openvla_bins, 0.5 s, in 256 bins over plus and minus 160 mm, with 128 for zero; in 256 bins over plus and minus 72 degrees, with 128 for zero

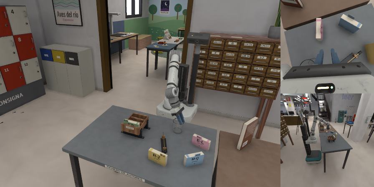R 298 203 1329, 37 92 13, -60 34 -73, 25. Base. Camera 926, 1 -90 -43

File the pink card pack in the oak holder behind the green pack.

204 154 121 128 134 130 102 128 128 128
